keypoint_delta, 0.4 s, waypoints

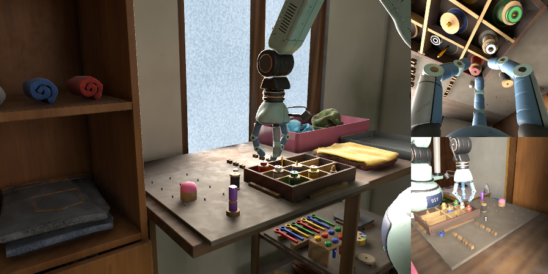R 183 261 908, -2 100 1, -84 -1 -55, 34, tips 0 -25 146, 22 12 146, -21 12 147. Base. Camera 366, 0 23 97, 100 2 0

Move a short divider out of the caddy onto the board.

R602513531500500498508501503t500501500i500500500m500500500 B500500500
